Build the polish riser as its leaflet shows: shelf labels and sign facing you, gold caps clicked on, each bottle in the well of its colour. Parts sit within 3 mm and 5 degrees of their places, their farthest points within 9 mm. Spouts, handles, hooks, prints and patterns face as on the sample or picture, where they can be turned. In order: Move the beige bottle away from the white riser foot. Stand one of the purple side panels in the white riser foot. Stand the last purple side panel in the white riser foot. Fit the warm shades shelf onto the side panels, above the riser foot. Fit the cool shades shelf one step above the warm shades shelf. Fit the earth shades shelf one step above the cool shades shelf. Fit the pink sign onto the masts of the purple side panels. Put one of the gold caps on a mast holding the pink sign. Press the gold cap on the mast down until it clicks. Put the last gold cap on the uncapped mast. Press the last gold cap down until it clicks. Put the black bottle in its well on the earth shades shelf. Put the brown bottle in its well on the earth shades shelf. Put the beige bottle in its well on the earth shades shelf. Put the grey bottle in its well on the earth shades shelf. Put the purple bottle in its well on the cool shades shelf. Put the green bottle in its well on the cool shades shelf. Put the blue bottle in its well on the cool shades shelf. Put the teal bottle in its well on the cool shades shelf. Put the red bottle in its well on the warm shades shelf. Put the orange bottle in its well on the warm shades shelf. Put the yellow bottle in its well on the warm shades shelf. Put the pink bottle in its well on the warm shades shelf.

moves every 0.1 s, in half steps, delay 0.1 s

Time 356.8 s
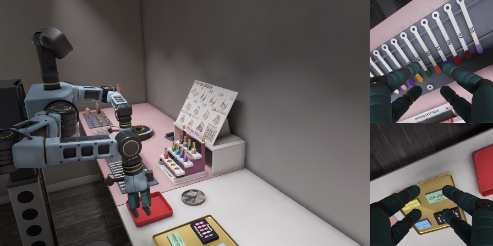C519 R471632416512599501490500600028t519478631i519522631m481522631r481478631e393568388 L429647550500600497504503600026t518521631i519479631m481479631r481521631e389587617

L447520643502506500500
L443522654502506500500
L438522660502506500500
L434520659502506500500
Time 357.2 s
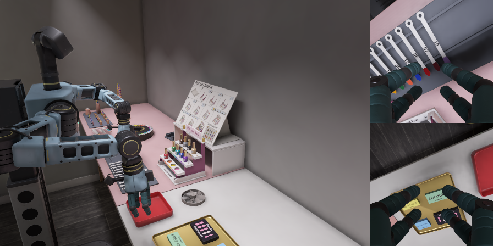C519 R470631416512599501490500600028t519478631i519522631m481522631r481478631e393569388 L421650571500600497507503600026t518521631i519479631m481479631r481521631e370585627

L425518658502506500500
L415514653504506500500
L404508648504506500500
L394504640504506500500
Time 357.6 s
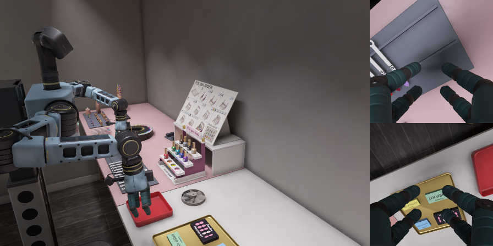C519 R470631416512599501490500600028t519478631i519522631m481522631r481478631e393569388 L410653596500600498511502599026t518521631i519479631m481479631r481521631e344581632

L383498631502506500500
L376494622502506500500
L368488613502506500500e369462438
L363484604504506500500e378466427
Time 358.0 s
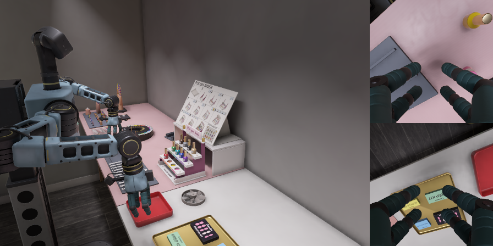C519 R470631416512599501490500600028t519478631i519522631m481522631r481478631e393569388 L393653618500600498514502599026t518521631i519479631m481479631r481521631e320575626

L359484598502506500500e392472423
L362488590502506500500e410472425
L373494585502506500500e433478436
L388502577e450484448
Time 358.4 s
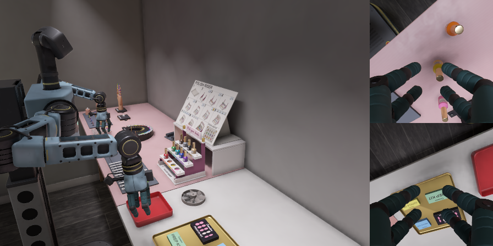C519 R470631416512599501490500600028t519478631i519522631m481522631r481478631e393568388 L371651635500600499518501598026t518521631i519479631m481479631r481521631e302569614

L416510560
L444516544502502502500
L471514525
hold
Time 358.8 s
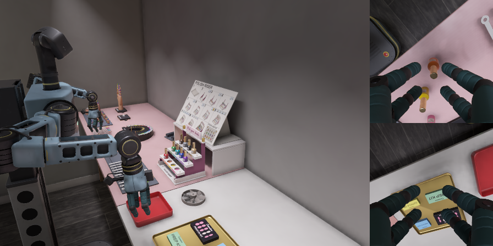C519 R470631416512599501490500600028t519478631i519522631m481522631r481478631e393569388 L355652645501600499520500598026t518521631i519479631m481479631r481521631e296567608

hold
hold
hold
hold
hold
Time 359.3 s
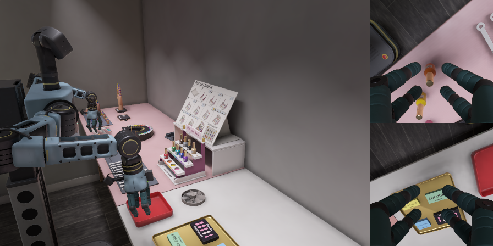C519 R470631416512599501490500600028t519478631i519522631m481522631r481478631e393569388 L354653647500600500520500598026t518521631i519479631m481479631r481521631e296567608

L502500498
hold
L502500498
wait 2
L500518498
L500536496
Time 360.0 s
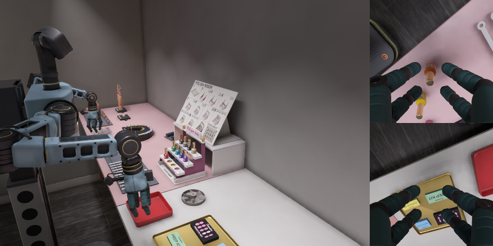C519 R470631416512599501490500600028t519478631i519522631m481522631r481478631e393569388 L354653647500600500520500598026t518521631i519479631m481479631r481521631e296567608

L500546496
L500542498
L500528498
hold
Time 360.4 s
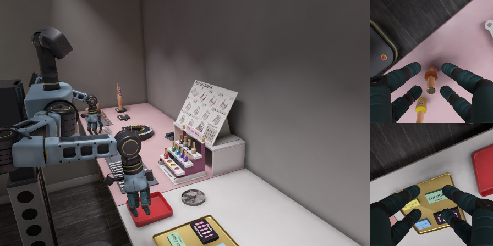C519 R470631416512599501490500600028t519478631i519522631m481522631r481478631e393569388 L354659646500600500520500598026t518521631i519479631m481479631r481521631e298568610

hold
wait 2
Lm500503501r500497501
hold
hold
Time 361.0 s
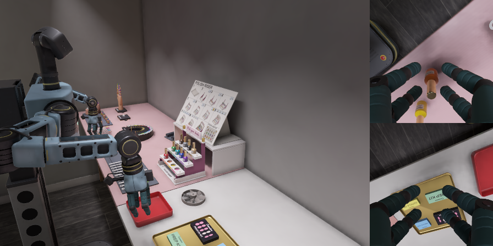C519 R470631416512599501490500600028t519478631i519522631m481522631r481478631e393569388 L354661646500600500520500598026t518521631i519479631m481480631r481520631e298568611

L500500500m500504500r500496500
Lm500504500r500495500
Lm500504500r500495499
Lm500504500r500495499
Lm500504499
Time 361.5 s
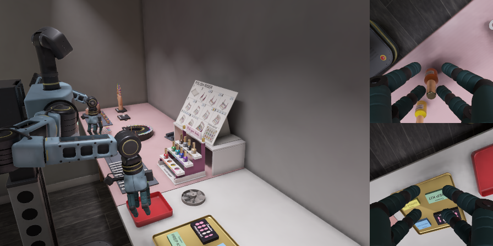C519 R470631416512599501490500600028t519478631i519522631m481522631r481478631e393569388 L354661646500600500520500598026t518521631i519479631m481485632r481514632e298568611

Lm500505499r500496499
Lm500506499r500495499
Lm500506498
Lm500507498r500494498
Lr500493498
hold
L504490498
L511472495
L521450490500498500500
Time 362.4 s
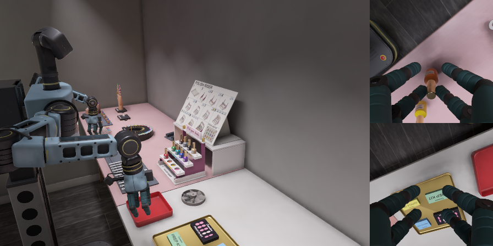C519 R470631416512599501490500600028t519478631i519522631m481522631r481478631e393569388 L354661646500600500520500598026t518521631i519479631m481487632r481513632e298568611

L532434486e489502491
L536434482500496500500
L534444484
L524464489
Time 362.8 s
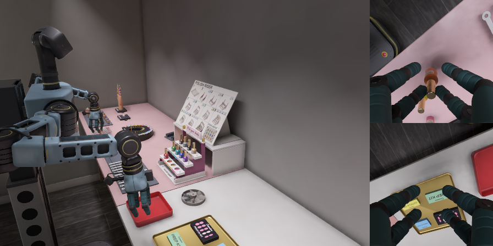C519 R470631416512599501490500600028t519478631i519522631m481522631r481478631e393568388 L359652644500600500519500598026t518521631i519479631m481487632r481513632e297568610

L513480493
hold
hold
L500498500
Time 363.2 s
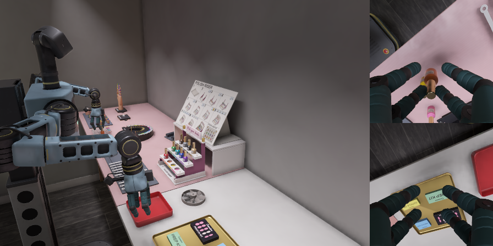C519 R470631416512599501490500600028t519478631i519522631m481522631r481478631e393568388 L362647643500600500518500598026t518521631i519479631m481487632r481513632e297568610

hold
L504496498
L524480485500498500500
L550458468500496500500
L583438446500494500500
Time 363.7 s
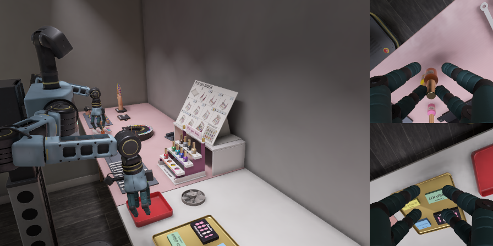C519 R470631416512599501490500600028t519478631i519522631m481522631r481478631e393568388 L364646642500600500518500598026t518521631i519479631m481487632r481513632e298568610

L610426427498494500500
L628430409498494500500
L635440397498494500500
L638454390500494498500
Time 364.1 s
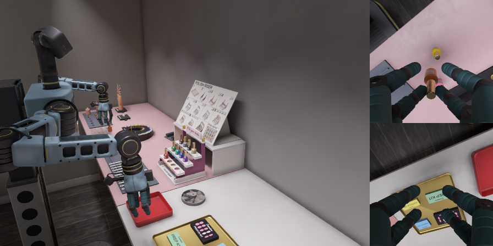C519 R470631416512599501490500600028t519478631i519522631m481522631r481478631e393568388 L381635630500600500514500599026t518521631i519479631m481487632r481513632e305569617

L639466384500494498500
L639474382
L639478380498494500500
L641480380e688522529
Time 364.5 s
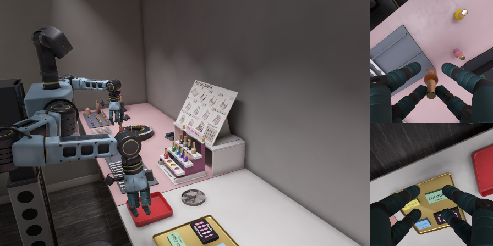C519 R470631416512599501490500600028t519478631i519522631m481522631r481478631e393568388 L404629612500600501511499599026t518521631i519479631m481487632r481513632e326573629

L641480380498494498500
L641480380498494498500
L639480380500492498500
L640482378498492498500
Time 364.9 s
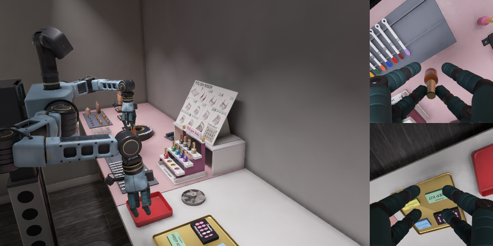C519 R470631416512599501490500600028t519478631i519522631m481522631r481478631e393568388 L427626593499600500508500600026t518521631i519479631m481487632r481513632e357577631

L640484378498492498500
L641488380498492498500
L639496380500492498500
L637516382500490496500
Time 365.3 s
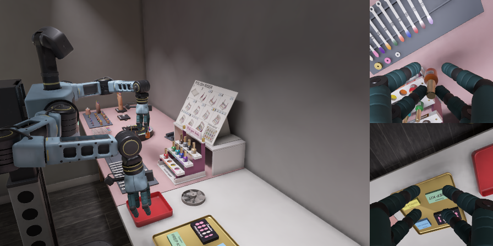C519 R470631416512599501490500600028t519478631i519522631m481522631r481478631e393568388 L450623574498600500503500600026t518521631i519479631m481487632r481513632e386577620

L632538387500490496500
L615572401500490496500
L592598420498492496500
L563600447500494496500
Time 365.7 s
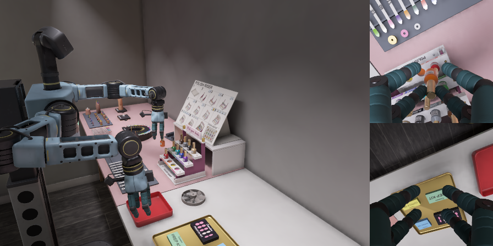C519 R471632416512599501490500600028t519478631i519522631m481522631r481478631e392568388 L471630556498600500498500600026t518521631i519479631m481487632r481513632e406578600

L536586470
L518554486500498496500
L506528497
hold
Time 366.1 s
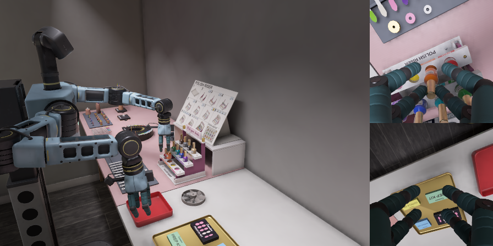C519 R470631416512599501490500600028t519478631i519522631m481522631r481478631e392568388 L477643550499600500496500600026t518521631i519479631m481487632r481513632e411583588

hold
hold
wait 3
L496498503
hold
